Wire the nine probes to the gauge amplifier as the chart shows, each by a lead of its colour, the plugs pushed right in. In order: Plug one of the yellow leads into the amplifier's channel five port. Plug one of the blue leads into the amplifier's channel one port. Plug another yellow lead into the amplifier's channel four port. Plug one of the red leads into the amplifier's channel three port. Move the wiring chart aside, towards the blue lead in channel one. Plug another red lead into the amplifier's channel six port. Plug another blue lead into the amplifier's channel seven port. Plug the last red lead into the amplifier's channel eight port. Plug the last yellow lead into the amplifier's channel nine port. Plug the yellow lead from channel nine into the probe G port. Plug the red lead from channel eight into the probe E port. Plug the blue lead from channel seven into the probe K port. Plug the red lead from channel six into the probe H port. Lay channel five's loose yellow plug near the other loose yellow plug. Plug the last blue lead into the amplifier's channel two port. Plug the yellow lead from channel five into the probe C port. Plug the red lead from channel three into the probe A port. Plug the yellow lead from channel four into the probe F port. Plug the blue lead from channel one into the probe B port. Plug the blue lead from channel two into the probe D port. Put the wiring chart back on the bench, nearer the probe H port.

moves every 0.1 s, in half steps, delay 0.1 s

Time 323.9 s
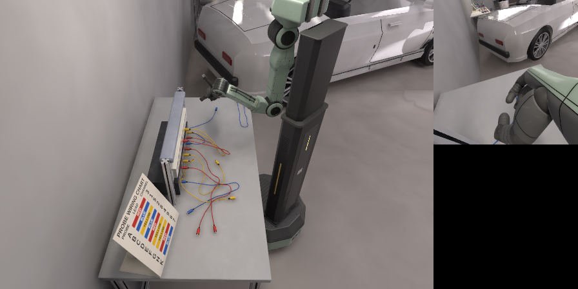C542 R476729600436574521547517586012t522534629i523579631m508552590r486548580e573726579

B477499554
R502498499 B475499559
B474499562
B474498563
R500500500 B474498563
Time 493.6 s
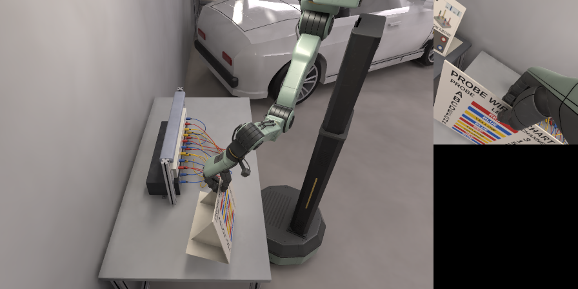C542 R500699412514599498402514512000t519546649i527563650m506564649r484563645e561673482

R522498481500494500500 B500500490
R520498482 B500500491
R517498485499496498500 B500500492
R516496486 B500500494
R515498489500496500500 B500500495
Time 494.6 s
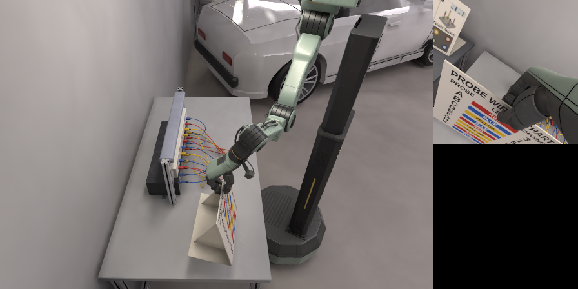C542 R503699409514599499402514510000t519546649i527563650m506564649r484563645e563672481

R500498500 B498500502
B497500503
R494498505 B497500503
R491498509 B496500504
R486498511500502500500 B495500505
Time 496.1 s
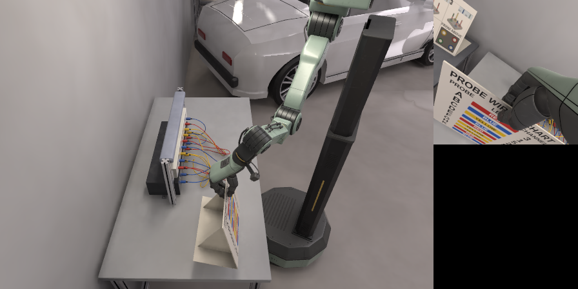C542 R506699406514599499401514507000t519546649i527563650m505564649r484564645e568672477

R462498528500504500500 B488500512
R460496529500504500500 B488500513
R457498532500506500500 B487500513
R454498532500506500500 B486500513
R453498534501504502500 B486500514
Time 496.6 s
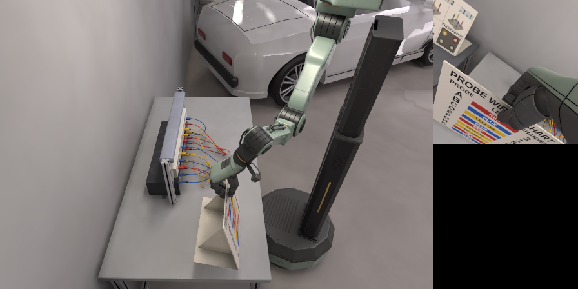C542 R506699406514599499401514507000t519546649i527563650m505564649r484564645e571672475

R453498536501504502500 B486500514
R453498535500506500500 B485500514
R449498538500506500500 B484500515
R449498537500506500500 B484500516
R448498537501506502500 B484500516
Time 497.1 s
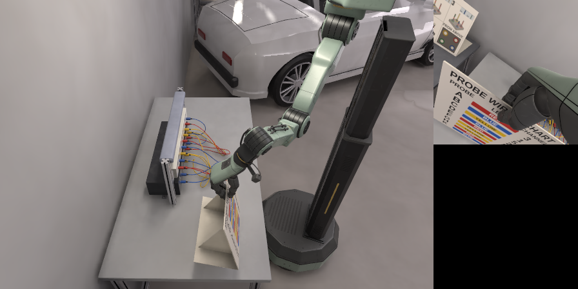C542 R507699405514599499401514507000t519546649i527563650m505564649r484564645e575671472

R447498538501506502500 B484500516
R445498542500506500500 B484500516
R443498542500506500500 B484499516
R440498542500506502500 B483499517
R442498540500508502500 B483499516
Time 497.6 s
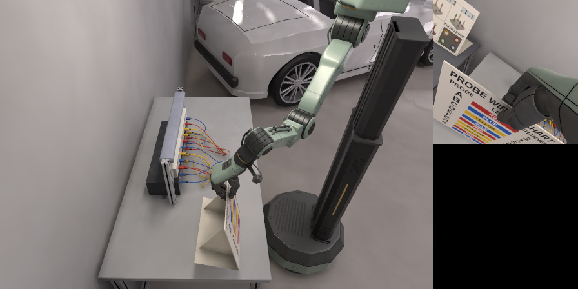C542 R507699404514599499401514506000t519546649i527563650m505564649r484564645e579670470

R442496543498508500500 B483500515
R442498545498506500500 B483500515
R441500544500506500500 B483499517
R442498541500506502500 B483499518
R444496540500506502500 B483499515
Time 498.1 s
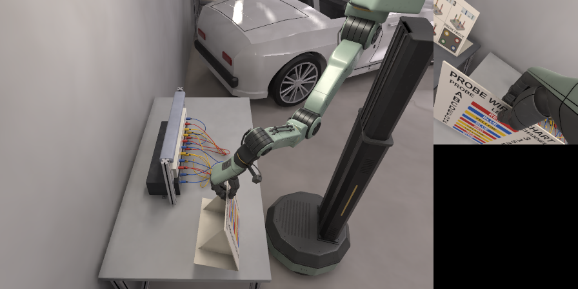C542 R507699404514599499401514506000t519546649i527563650m505564649r484564645e583668467

R442496543500508500500m500499500r500499500 B483500515
R442498545500508500500 B483500515
R441498544500506502500 B484499516
R444498541500506502500 B484499516
R446498538500506500500 B484500515
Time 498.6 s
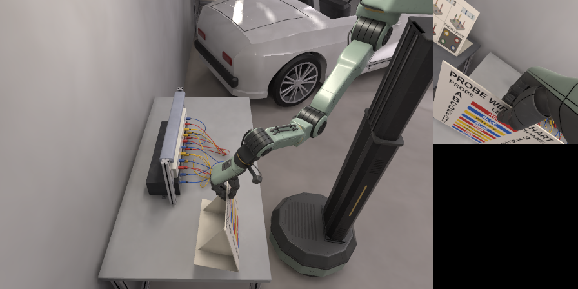C542 R507699404514599499401514506000t519546649i527563650m505565650r484565646e587664465

R445498541500506500500 B484500514
R445496542500508502500 B484499516
R448498538500506502500 B485499516
R450498537500506502500 B485500513
R446498542500506502500i500487495r500497499 B486500512
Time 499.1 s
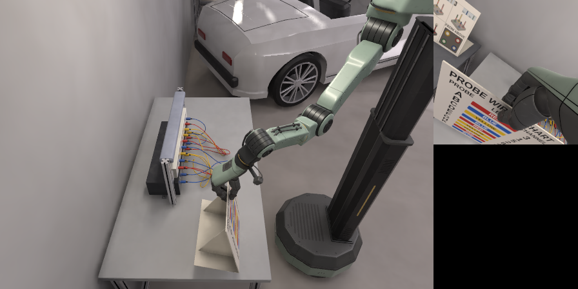C542 R508699403514599500401514506000t519546649i527563650m505565650r484565646e591659462

R449498540498506500500 B486500514
R453496533498506500500 B486500514
R454498533500506502500 B487500513
R458498532500504502500 B488500513
R458498532500504500500 B488500512
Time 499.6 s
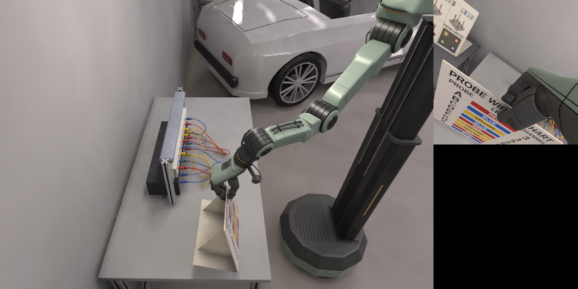C542 R507699404514599499401514507000t520546649i529563650m505565650r483564646e594654461

R459498531500506500500 B488500511
R459498533500506502500 B489500511
R463496531500504502500 B490500510
R467498529500504500500 B491500509
R469498526500504500500 B491500509
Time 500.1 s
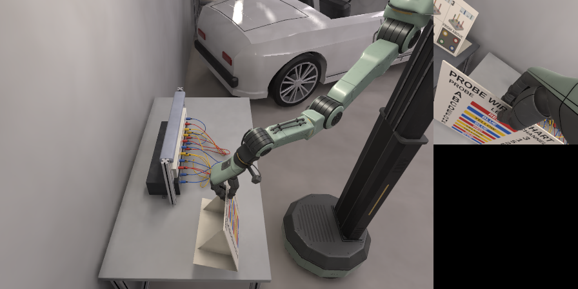C542 R506699405514599499401514507000t520546649i529563650m505565650r483564646e596649460

R469498524500504500500 B491500509
R472498522500504502500 B492500508
R474496520500504502500 B494500507
R476498520 B494500506
R476498520500502500500 B494500505
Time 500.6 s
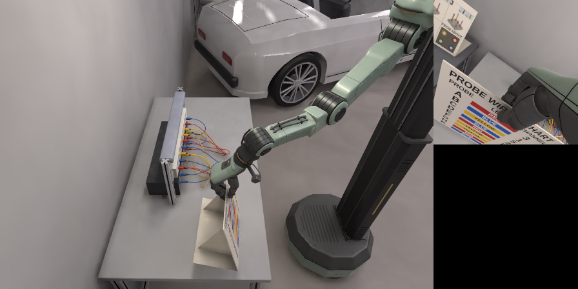C542 R506699405514599499401514508000t520546649i529563650m505565650r483564646e597644460

R482498517500502500500 B495500504
R487498515 B497500504
R489498513500502500500 B497500503
R489498509 B498500502
R491498507 B498500502
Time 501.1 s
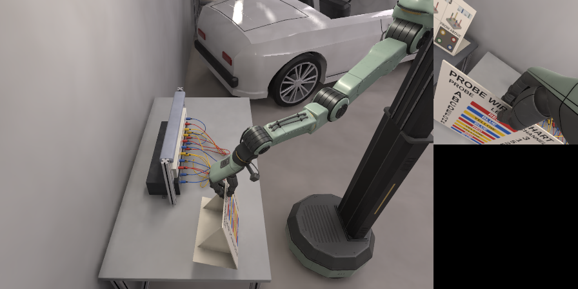C542 R506699407514599499401514508000t520546649i529563650m505565650r483564646e597640460

R493498505500502500500
R497498506
R497496506
Rt501516495m500499500r501496499
hold
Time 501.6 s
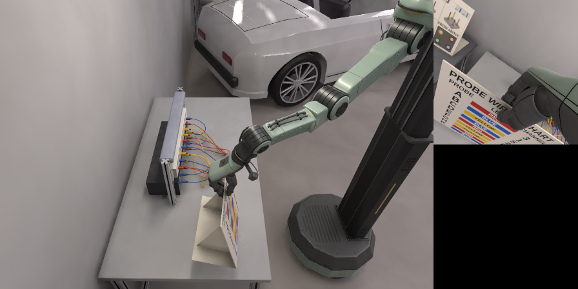C542 R505698408514599499401514509000t520546649i529563650m505565650r483564646e597639460

hold
hold
R508496501
R518492502
R526492503
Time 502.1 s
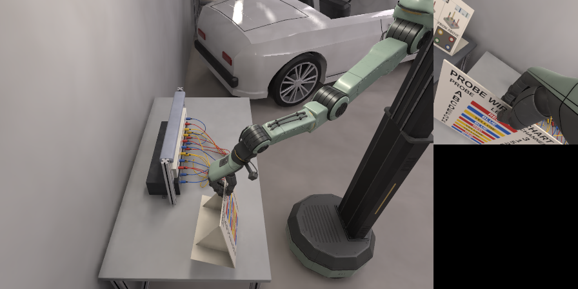C542 R505698408514599499401514509000t520546649i529563650m505565650r484563646e597640460

R532488503
R542480504
R549472511
R549470527
R544472545500498498500
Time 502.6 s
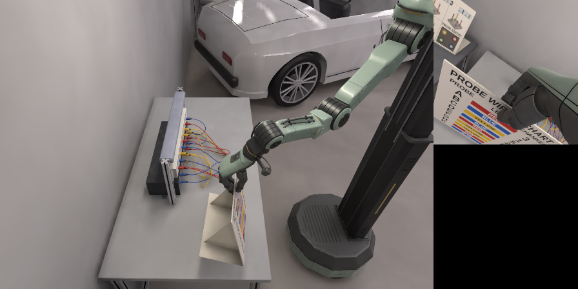C542 R515694409513599499401513509000t520546649i529563650m505565650r484563646e604654462

R532480562
R520488574t501516494i498486494r500496498
R512494580
R510498579500498498500
R510500581
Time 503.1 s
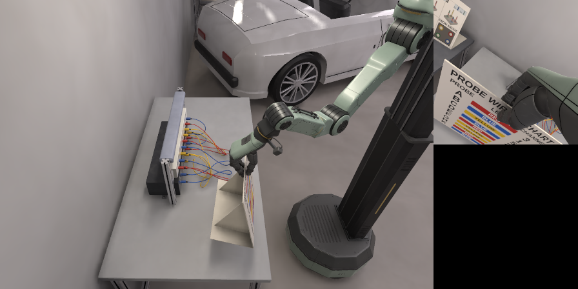C542 R523689426513599498401513508000t520546649i528563650m505564650r484563645e610667472

R512500582
R510498579
R510498579502498498500
R510498579
R510498579
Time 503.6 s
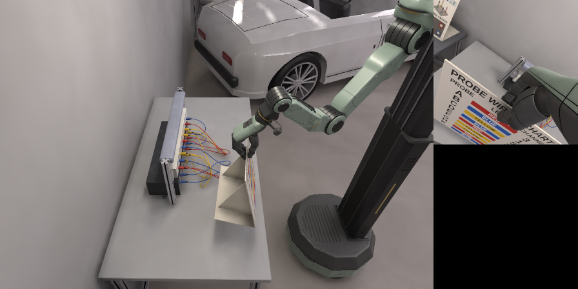C542 R526689448513599499401513506000t520546649i528562650m505564650r483563645e613676484

R510498579
R512498580
R512496580500498500500
R510496577
R510498577
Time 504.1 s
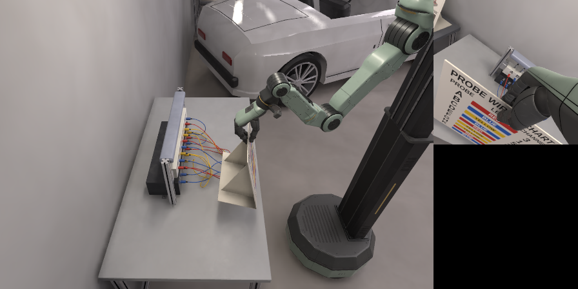C542 R529689471513599499401513505000t520546649i528562650m505564650r483562645e615682496

R510498577502498498500
R512498578
R512498580
R510496579
R510496579500500500500
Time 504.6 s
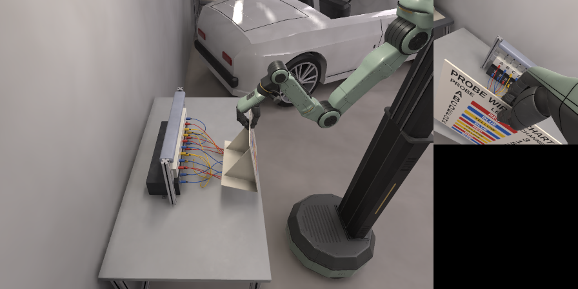C542 R532689492514599500401514504000t520546649i528562650m505564650r483562645e617686506

R512498578500498500500
R512498578
R510498577
R510498577
R512498578500498498500
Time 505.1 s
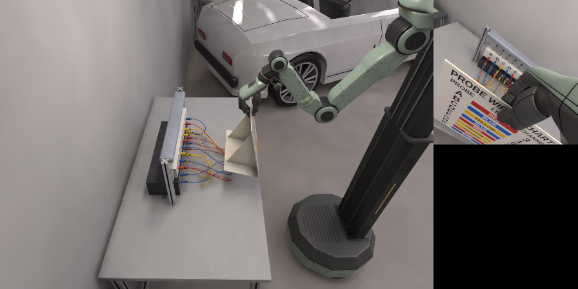C542 R535688515513599499401513503000t520546649i528562650m505564650r483562645e619687517

R510500577500498496500
R508508577501500490500
R508516577501500486500
R507522573500500484500
R507530571500500484500
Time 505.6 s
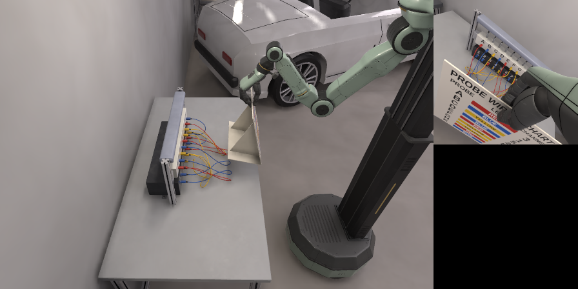C542 R538690536520598500402520502000t520546649i528562650m505564650r483562645e619686528

R507538567502498484500
R506544561501498488500
R507552553501500492500
R506560543501500494500
R503560526
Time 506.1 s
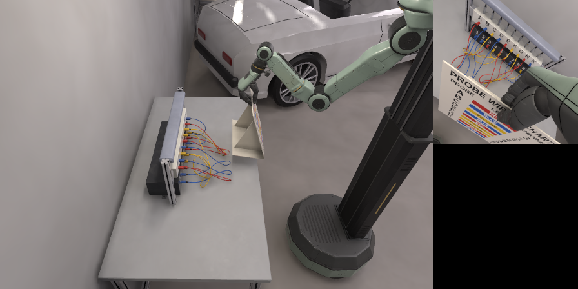C542 R541702554533594499406533501000t520546649i528562650m505564650r483562645e618685535

R501556512
R496544504502500500500
R488528501
R470512499
R454502499
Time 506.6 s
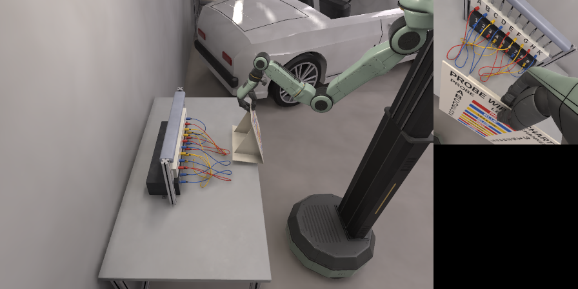C542 R540716558535594500406535501000t520546649i528562650m505564650r483562645e622687535

R448498499
R448498499
R452496499
R454496499
R456498499
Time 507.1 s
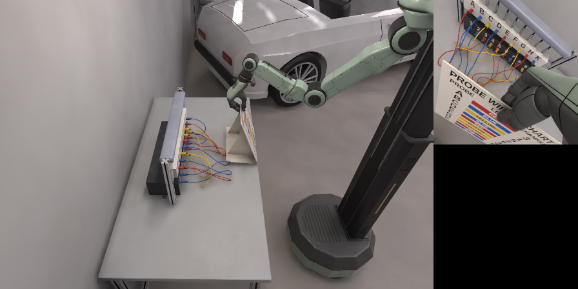C542 R526716558535594500406535501000t520546649i528562650m505564650r483562645e612679537

R458498502
R460500502
R464504500
R468508499
R472508499
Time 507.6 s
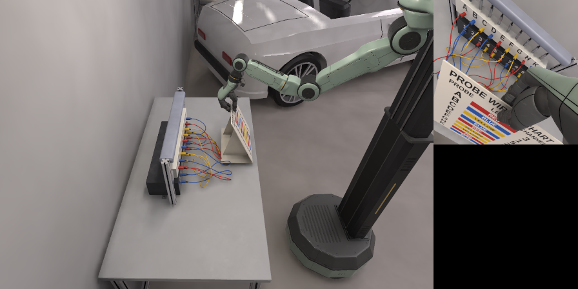C542 R515717558535594500406535501000t520546649i528562650m505564650r483563646e603671538

R476506500
R480504500
R484502500
R488502501
hold
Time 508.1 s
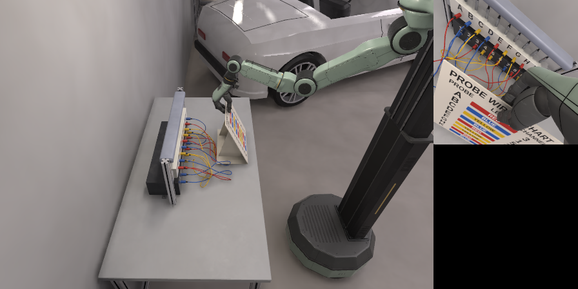C542 R508719558535594500406535501000t520546649i528562650m505564650r483563646e598666538

hold
hold
hold
hold
R500500500t500508498i499493498r501498499
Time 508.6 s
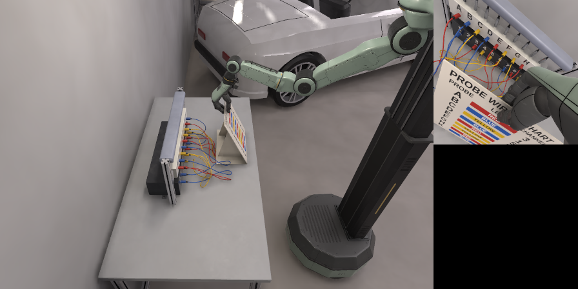C542 R508719558534594500406534501000t520546649i528562650m505564650r483563646e598665538

Rt500499500i500499500r500499500
R500500500i500501500m500501500r500501500
hold
Rt500501499i500502499m500502500r500501500
Rt500500499i500502500m500502500r500501500
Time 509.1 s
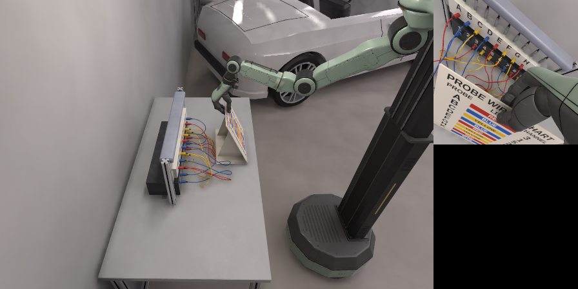C542 R508719559534594500406534501002t520543649i528563650m505565650r483565646e598665538

Rt500496499i500505500m500505500r500505500
Rt500493499i500510500m500508500r500509499
Rt500490500i499512500m500510500r500512500
Rt500490500i499513500m500511500r501510500
Rt500491500i499511500m500511500r500511500
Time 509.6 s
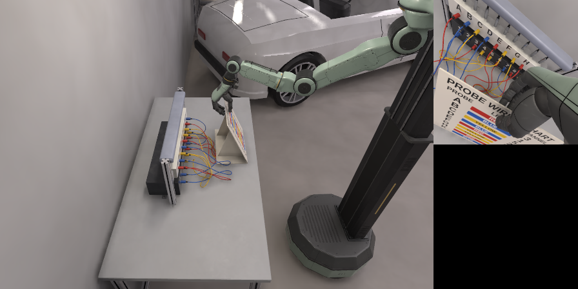C542 R507719558534594500406534501022t519534648i528575650m505575650r483576646e598665538

Rt500492500i500509500m500510500r500510500
Rt500496500i500506500m500506500
hold
hold
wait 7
R498496500
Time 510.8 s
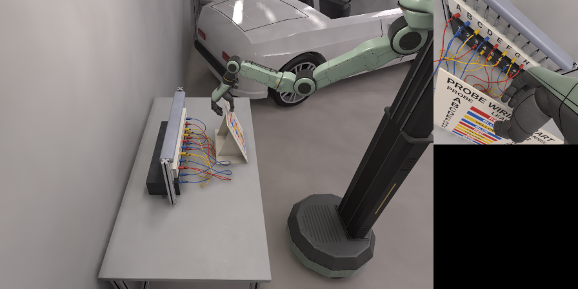C542 R507719558534594500406534501042t519526648i527587650m505587650r484587646e598665538

R496488500
R490472499
R484456500
R478440500
R474428499
